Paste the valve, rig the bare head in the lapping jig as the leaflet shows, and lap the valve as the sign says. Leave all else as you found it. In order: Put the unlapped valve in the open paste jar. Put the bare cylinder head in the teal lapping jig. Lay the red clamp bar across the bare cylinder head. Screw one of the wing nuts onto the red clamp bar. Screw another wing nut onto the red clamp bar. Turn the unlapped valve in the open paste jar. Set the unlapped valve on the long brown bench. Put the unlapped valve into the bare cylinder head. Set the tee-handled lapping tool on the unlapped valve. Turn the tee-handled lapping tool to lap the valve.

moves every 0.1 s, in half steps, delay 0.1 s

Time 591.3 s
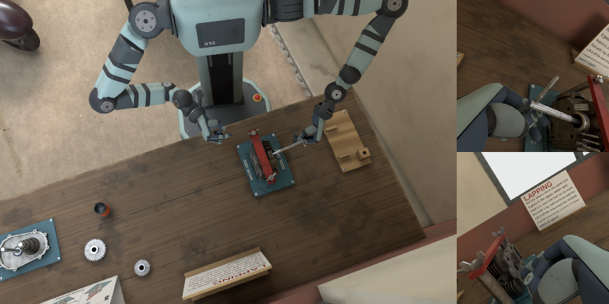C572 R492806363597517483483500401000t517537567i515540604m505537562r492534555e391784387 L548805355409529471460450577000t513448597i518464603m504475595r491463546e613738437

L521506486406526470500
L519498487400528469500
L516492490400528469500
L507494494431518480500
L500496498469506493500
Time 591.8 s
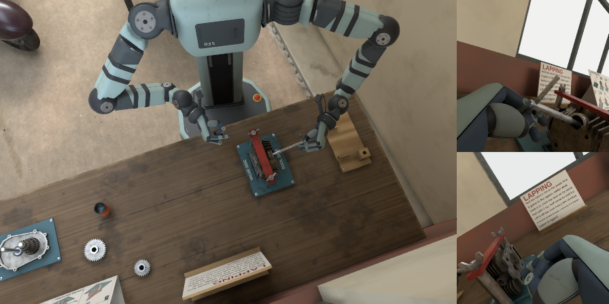C572 R492806362597517483483500401000t517537567i515540604m505537562r492534555e391784387 L550805350410530470481534592000t513448597i518464603m504475595r491463546e610750422

L492498500
L487500499496500501500
hold
hold
hold
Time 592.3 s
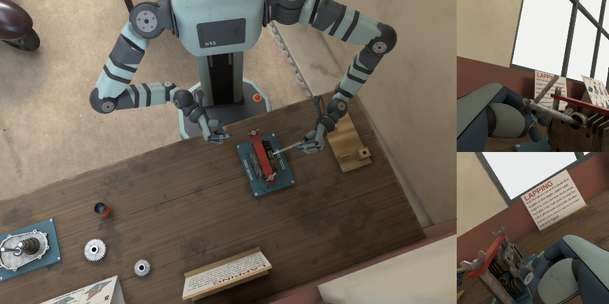C572 R493806362597517484483500401000t517537567i515540604m505537562r492534555e391784387 L548806350410530468482541589000t513448597i518464603m504475595r491463546e608753418

hold
L503496505
L510494508
L514492507
L512492507505500505500
L509492510536488514500
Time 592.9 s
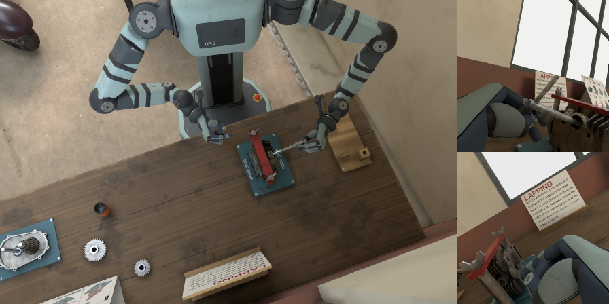C572 R493806362597517483483500401000t517537567i515540604m505537562r492534555e391784387 L550805350410530469482541589000t513448597i518464603m504475595r491463546e608753419

L506490515570476526500
L504490517586470532500
Re500498500 L504492516588470532500e517460586
L503492512590472531500
L502490510595470534500
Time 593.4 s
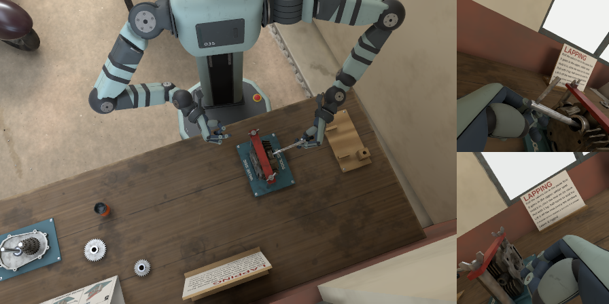C572 R492806363597517483483500401000t517537567i515540604m505537562r492534555e391784387 L549804353410530469462475589000t512448597i519464603m504475595r491463546e613741437

L504490509599466535500
L506488507603464534500
L507486502605464534500
L508486500607464533500
L510486500611462534500
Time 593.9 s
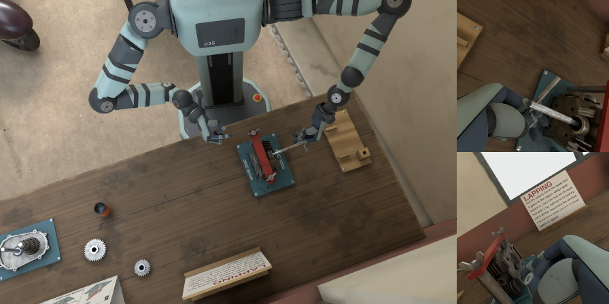C572 R492806362597517483483500401000t517537567i515540604m505537562r492534555e391784387 L547802355409529471462412530000t512448597i518464603m504475595r491463546e609726429

L512488497614462536500
L511490495612462536500
L513492493612462536500
L515494492614460536500
L515494492614462536500
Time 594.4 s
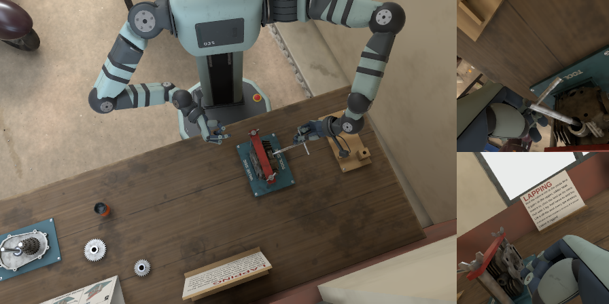C572 R492806362597517483483500401000t517537567i515540604m505537562r492534555e391784387 L546798354409528471497424435000t512448597i518464603m504475595r491463547e600722409

L515494492609464533500
L511496503542484512500
L507498519457510486500
L505502528406528468500
L507508529390532463500
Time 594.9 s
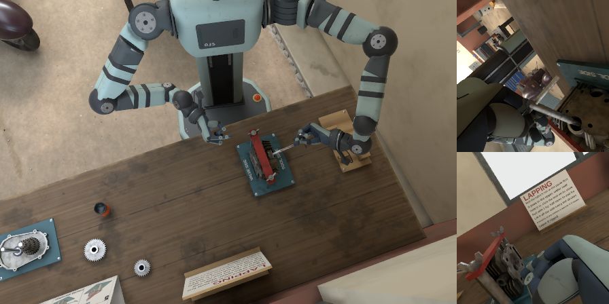C572 R492806362597517483483500401000t517537567i515540604m505537562r492534555e391784387 L546797353409528470515456412000t512448597i518464603m504475595r491463546e599726406

L512514524388534462500e521448567
L515518519390534461500e528476573
L518522514389534459500
L519524510390534461500
L520522505390532461500
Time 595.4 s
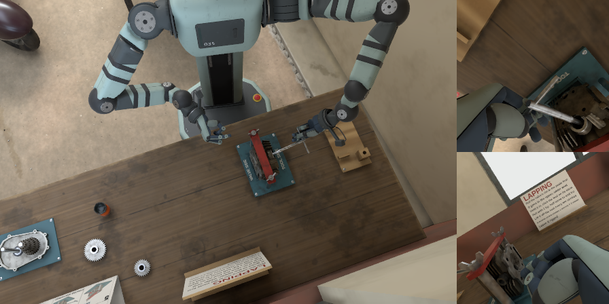C572 R492806362597517484483500401000t517537567i515540604m505537562r492534555e391784387 L546800356409528470477405481000t512448597i518464603m504475595r491463547e605720420

L521522501392530463500
L522520497394530464500
L521518493397530466500
L522514488399526467500
L521510486404524468500
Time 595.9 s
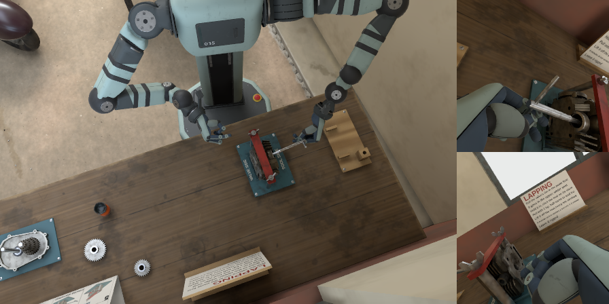C572 R492806363597517483483500401000t517537567i515540604m505537562r492534555e391784387 L548804355409529471460442571000t512448597i518464603m504475595r491463546e613738437

L521506486406524468500
L519498487399528467500
L516492490404528470500
L513488501467508492500
L507488511539484517500
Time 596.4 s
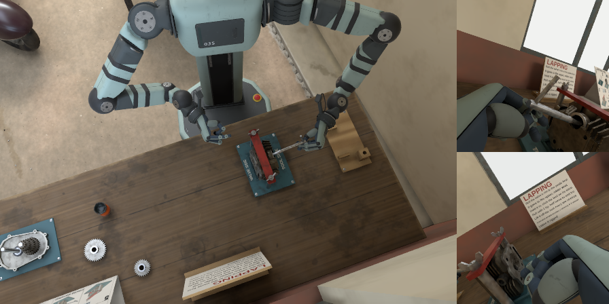C572 R492806362597517483483500401000t517537567i515540604m505537562r492534555e391784387 L549805351409530470478527594000t513448597i518464603m504475595r491463546e610749423

L504488517579470530500
Re501498498 L504490517588468532500e518462588
L503492514591470533500
L504492509595470534500
L504490507599468533500
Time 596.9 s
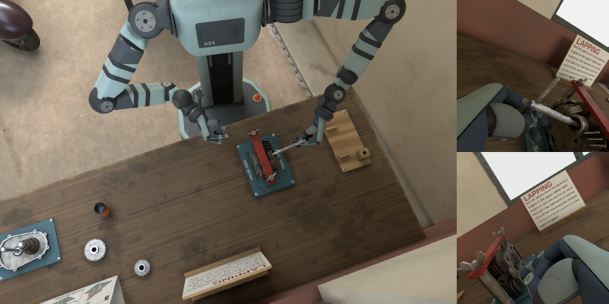C572 R492806363597517483483500401000t517537567i515540604m505537562r492534555e391784387 L548804354409529470461466585000t512448597i519464603m504475595r491463546e613741437

L505488505603464532500
L507486504605462534500
L508486500608462535500
L510486498610462535500
L512488497612462536500
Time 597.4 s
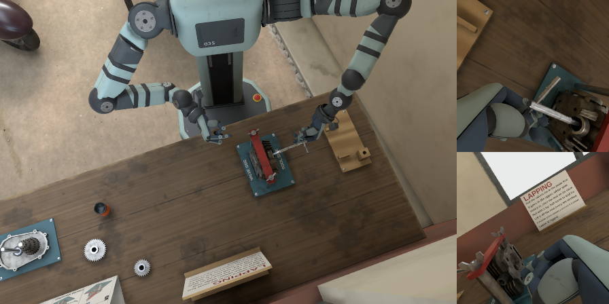C572 R492806362597517483483500401000t517537567i515540604m505537562r492534555e391784387 L547801355409529471467406511000t512448597i518464603m504475595r491463546e607722425

L511490495614462536500
L513492493614462536500
L515494492614462536500
L515496492614462536500
L515494492611462534500
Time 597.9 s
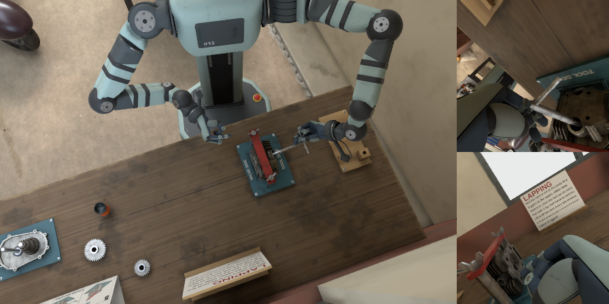C572 R492806362597517483483500401000t517537567i515540604m505537562r492534555e391784387 L546797353409529471510447416000t512448597i518464603m504475595r491463547e598729404

L514498497578472524500
L513500503536486512500
hold
hold
L508500515457512484500
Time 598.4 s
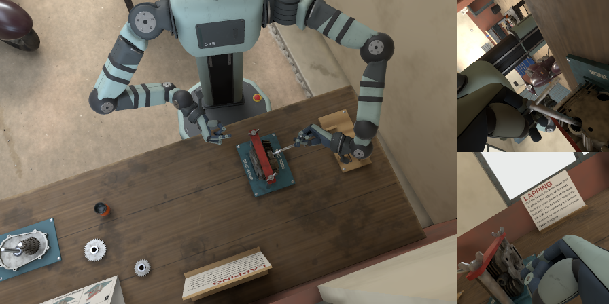C572 R492806362597517483483500401000t517537567i515540604m505537562r492534555e391784387 L547797351409528471528491404000t512448597i518464603m504475595r491463547e598739401

L506500523412526470500
L505504528392532463500
L509510527390534461500e514426558
L514516521389534459500e521452567
L515520519389534459500
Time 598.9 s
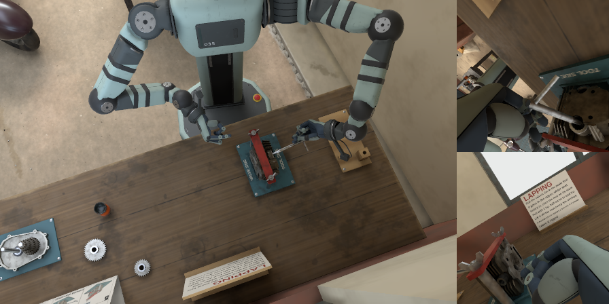C572 R492806362597516483483500401000t517537567i515540604m505537562r492534555e391784387 L545798355409528470501428430000t512448597i518464603m504475595r491463547e600723410

L518522514387534460500
L519522510390534461500
L519522503392532463500
L520522499392530463500
L521518495394530464500
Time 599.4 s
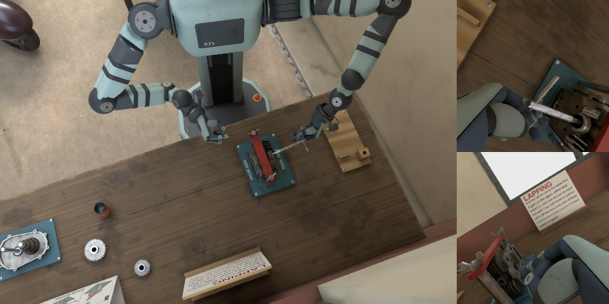C572 R492806362597517484483500401000t517537567i515540604m505537562r492534555e391784387 L547803356409529471462414535000t512448597i518464603m504475595r491463546e611729432

L521516493397528466500
L522514488401526467500
L521510486404524468500
L521504486406526468500
L519496487397528468500
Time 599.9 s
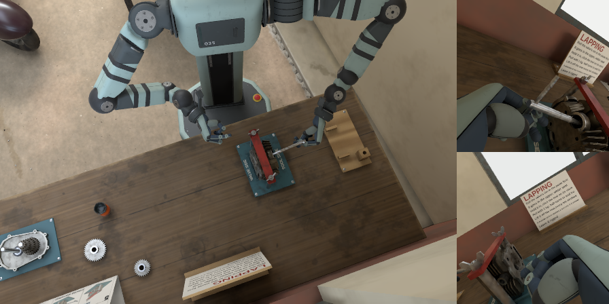C572 R492806363597517483483500401000t517537567i515540604m505537562r492534555e391784387 L549805353409529470463478590000t513448597i518464603m504475595r491463546e612742434

L515490492413524474500
L511490503483502496500
L507488513550480521500
L504488517582470531500
Re501498498 L504490517588470532500e517464584
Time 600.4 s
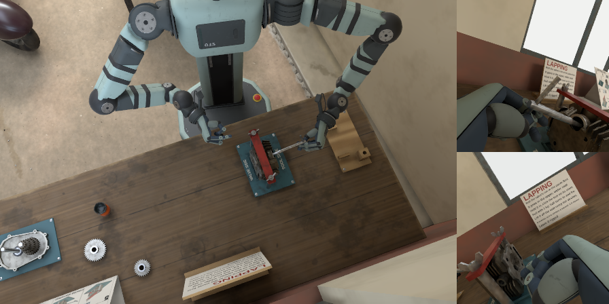C572 R492806362597517484483500401000t517537567i515540604m505537562r492534555e391784387 L549805351410530469472512595000t512448597i518464603m504475595r491463547e611746427

L503492512591470533500e507472562
L504492509595468534500
L504490507599466535500
L505488505603466534500
L507486502607464533500
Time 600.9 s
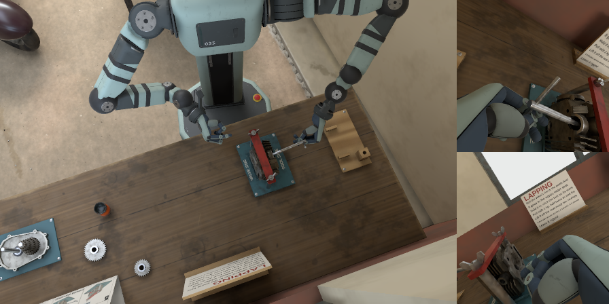C572 R492806362597517483483500401000t517537567i515540604m505537562r492534555e391784387 L548803355409529470459426553000t512448597i518464603m504475595r491463546e611730432

L508486500610462535500
L510486498611462534500
L511488495612462536500
L511490495614462536500
L513492493614462536500
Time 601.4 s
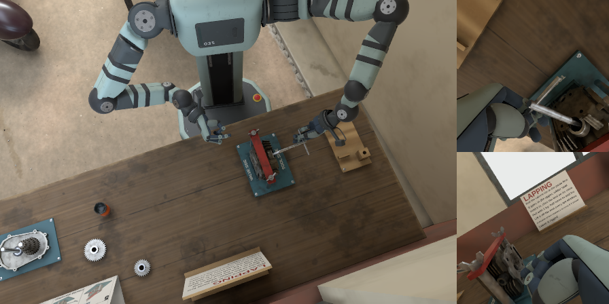C572 R492806363597517483483500401000t517537567i515540604m505537562r492534555e391784387 L546800355409529471482408466000t512448597i518464603m504475595r491463546e602719416

L515494492614462536500
L515496492614462536500
L513496495598466531500
L510496508526488506500
L505498521446514480500
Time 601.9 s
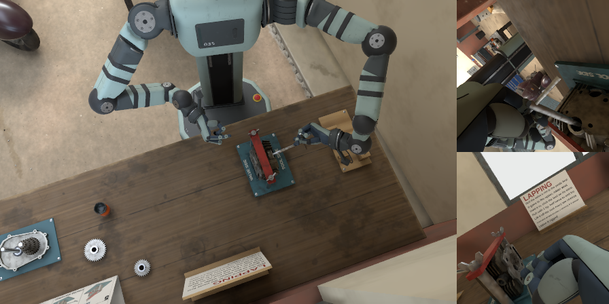C572 R492806362597517483483500401000t517537567i515540604m505537562r492534555e391784387 L547797351409528471524481405000t512448597i518464603m504475595r491463547e598734402

L505504528399530465500
L509510527388534464500
L512516522390534461500e520452565
L515520519390534461500e528478573
L518522514390534461500e535504576
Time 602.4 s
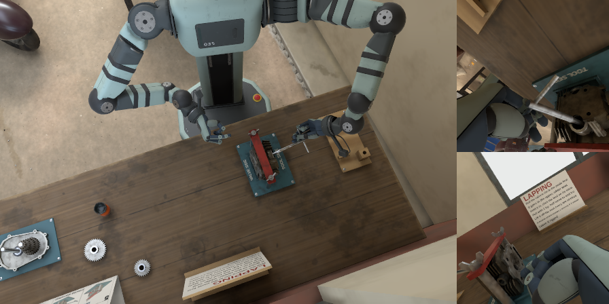C572 R492806362597516483483500401000t517537567i515540604m505537562r492534555e391784387 L546799356409528470487412455000t512448597i518464603m504475595r491463547e603720417

L519522510390532461500e540532579
L519522503390532461500e542560580
L520522499392530463500
L521520495394530464500
L521516493397528466500
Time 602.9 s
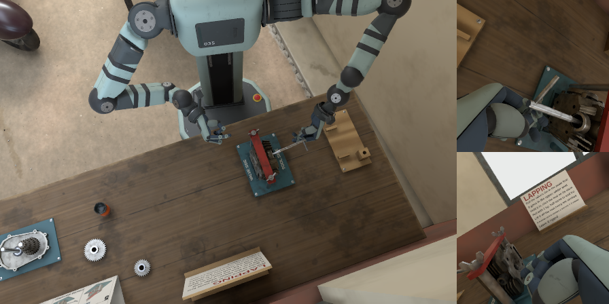C572 R492806363597517484483500401000t517537567i515540604m505537562r492534555e391784387 L547803356409529471460425552000t512448597i518464603m504475595r491463546e612735436

L522512488401526467500
L521510486406524468500
L521504486406526468500
L519496487397528468500
L516492490402528471500
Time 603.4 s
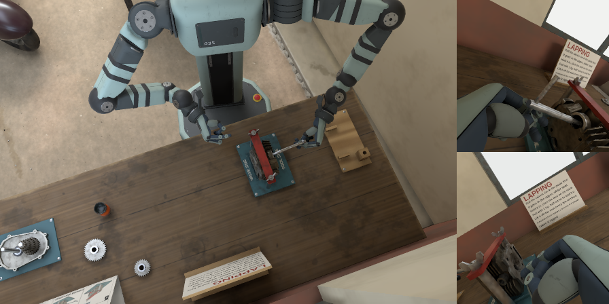C572 R492806362597517483483500401000t517537567i515540604m505537562r492534555e391784387 L549806352409530470467494594000t513448597i518464603m504475595r491463546e612744430

L512492499438516482500
hold
L510494506494500501500t507480485
hold
hold
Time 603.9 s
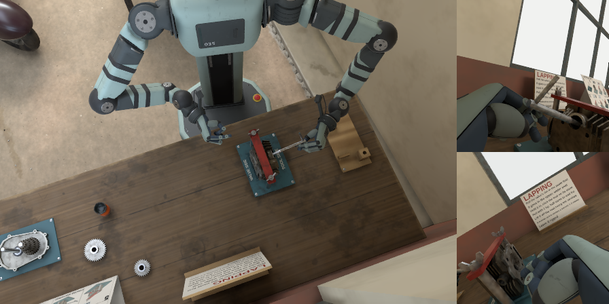C572 R492806362597517483483500401000t517537567i515540604m505537562r492534555e391784387 L550805351410530469483540590000t513448597i519464603m504475595r491463546e608752420

L510494506534486514500
L507490513570476526500
L505488519588470532500
Re498498499 L504492517590470531500e518460590
L505494513591470533500
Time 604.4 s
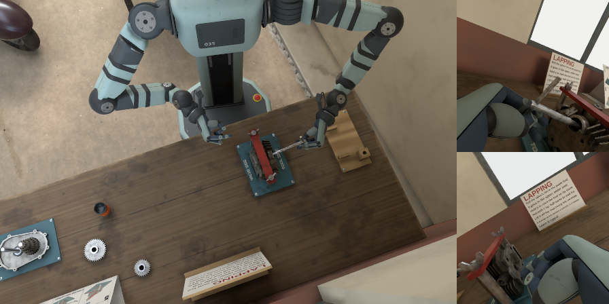C572 R492806362597517483483500401000t517537567i515540604m505537562r492534555e391784387 L549804353410530469465491593000t512449597i519464603m504475595r491463546e613742434

L504492509595468534500
L504490507599468533500
L505488505603466532500
L507488502605464534500
L509486502610462535500
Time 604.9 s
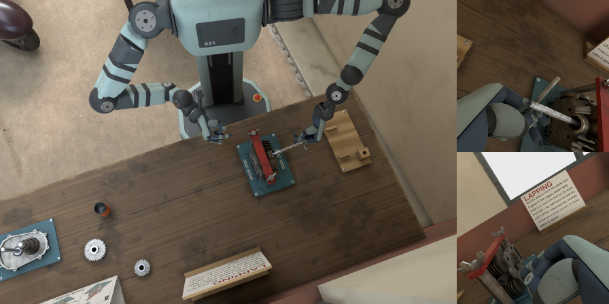C572 R492806362597517483483500401000t517537567i515540604m505537562r492534555e391784387 L548803355409529471460422549000t512448597i518464603m504475595r491463546e611730432

L508486500611462534500
L510488498611462534500
L511490495614462536500t507479484
L513492493614462536500
L514494490614462536500
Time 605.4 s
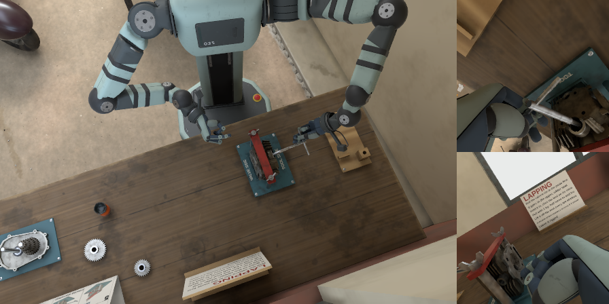C572 R492806362597517483483500401000t517537567i515540604m505537562r492534555e391784387 L546799354409529471488413451000t512449597i518464603m504475595r491463547e601720413

L514494490614460536500
L513494495608462535500
L510496506543484514500
L507498519457512486500
L505502528406528468500
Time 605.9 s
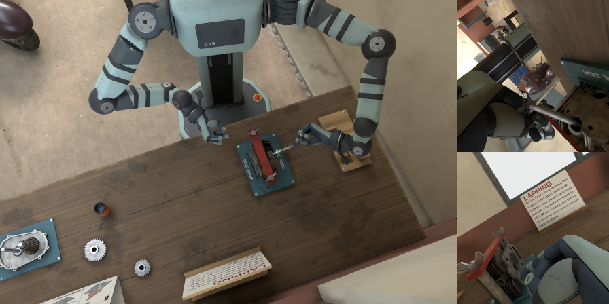C572 R492807362597517483483500401000t517537567i515540604m505537562r492534555e391784387 L546797351409528471524478405000t512448597i518464603m504475595r491463547e599735402

L507508527392532463500t507480484
L512514524390534461500e520448565
L515518519387534460500
L518522514387534460500
L519524510390534461500
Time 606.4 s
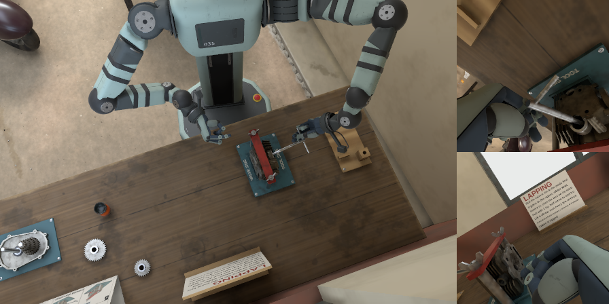C572 R492806362597517483483500401000t517537567i515540604m505537562r492534555e391784387 L546800356409528470480406471000t513448597i518464603m504475595r491463547e605720420

L520522505391532461500
L521522501392530463500
L522520497394530464500
L521518493397530466500
L522514488399526467500
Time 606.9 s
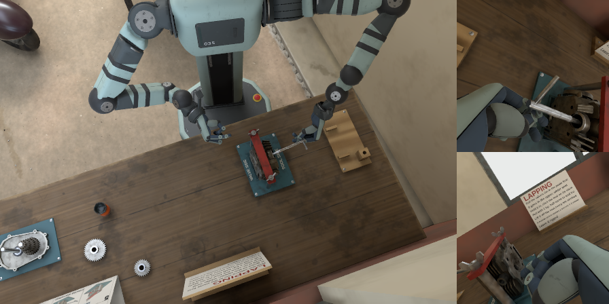C572 R492806362597517483483500401000t517537567i515540604m505537562r492534555e391784387 L547804356409529471459435565000t513448597i518464603m504475595r491463546e613737437

L523510486404524468500
L521506486406524468500
L519498487399528467500
L516492490405528472500
L513490501469506493500
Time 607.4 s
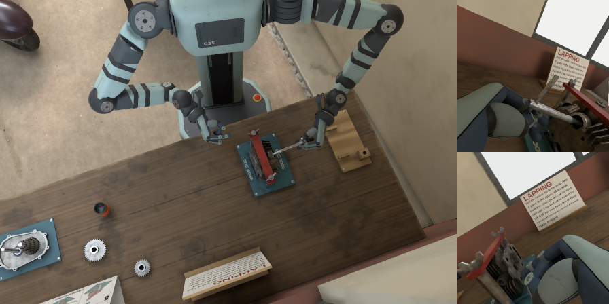C572 R492806362597517483483500401000t517537567i515540604m505537562r492534555e391784387 L549806352409530470472510595000t513448597i519464603m504475595r491463546e611746426

L507488513543482516500
Re500500500 L504486517581470529500e524452589
L504490517589470534500
L503492514591470533500
L504492509595468534500
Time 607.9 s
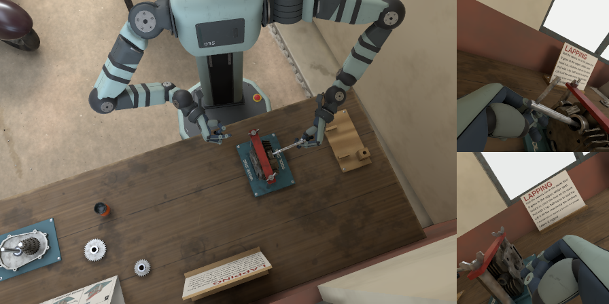C572 R492806363597517483483500401000t517537567i515540604m505537562r492534555e391784387 L549804353409530470463481591000t512448597i519464603m504475595r491463546e613743435

L504490507599466533500
L505488505603466534500
L507486502605464534500
L508486500609462533500
L510486500611462534500
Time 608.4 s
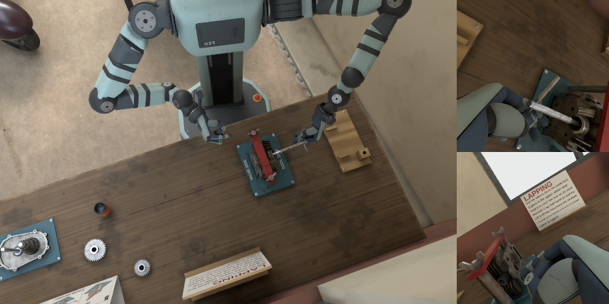C572 R492806362597517483483500401000t517537567i515540604m505537562r492534555e391784387 L547802355409529471465408519000t512448597i519464603m504475595r491463546e607722424

L511488495612462536500
L511490495612462536500
L513492493614462536500
L515494492614462536500
L515496492614462536500
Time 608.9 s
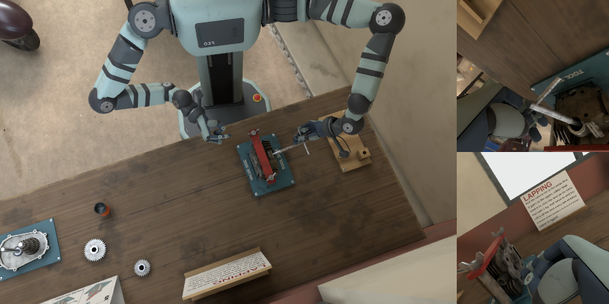C572 R492806362597517483483500401000t517537567i515540604m505537562r492534555e391784387 L546798353409529471502433426000t512448597i518464603m504475595r491463547e599725406

L513496495605464532500
L510496506535486510500
L507498519451512483500
L505502528401528467500
L507510529390534463500
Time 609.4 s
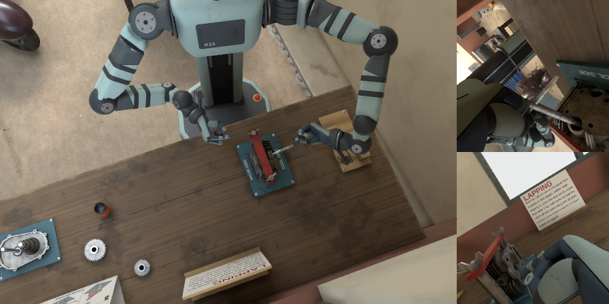C572 R492806362597517483483500401000t517537567i515540604m505537562r492534555e391784387 L546797352409528470518463409000t512448597i518464603m504475595r491463546e599731404

L512516524390534461500
L517520518390534461500e528476573
L518522514387534460500e536504578
L519522510389532459500e538528577
L520522505391532461500e540556577
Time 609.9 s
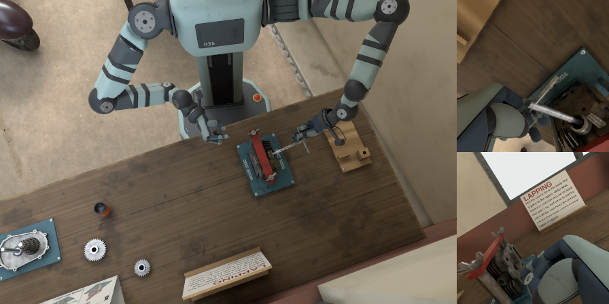C572 R492806362597516483483500401000t517537567i515540604m505537562r492534555e391784387 L546800356409528471476404483000t512448597i518464603m504475595r491463547e605720421

L521522501392532463500
L521520495394530464500
L520518491397528466500
L522514488401526467500
L522510488404526468500
